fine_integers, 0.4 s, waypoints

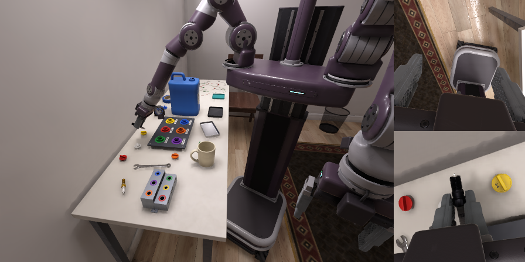R 347 -580 106, 31 -44 -85, -93 -34 -16, 17. L 510 220 250, 0 0 -100, 0 -100 0, 94. Base. Camera 796 121 589, -67 -49 -56, -58 82 -2
34693,-57969,10630,23087,-16843,7796,1710,50989,22033,24977,-31401,-1,31,9400,0,0,0

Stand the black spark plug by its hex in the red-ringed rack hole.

45517,-49230,12178,21235,-21107,11844,21,51012,22081,24949,-31417,-1,16,9400,6,9,6
